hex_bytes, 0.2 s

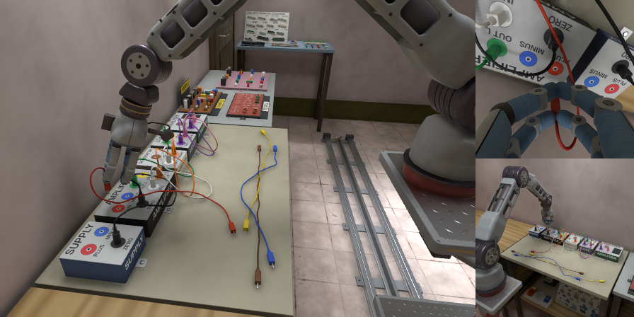R -260 374 574, -36 93 -12, 31 0 -95, 0, tips 18 -2 145, 18 6 146, -18 9 147, -18 -7 146. Base. Camera 514, 1 49 87, 100 -2 0

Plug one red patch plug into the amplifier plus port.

81C800811800800800FFF800800800800800800800800800800800800800800800
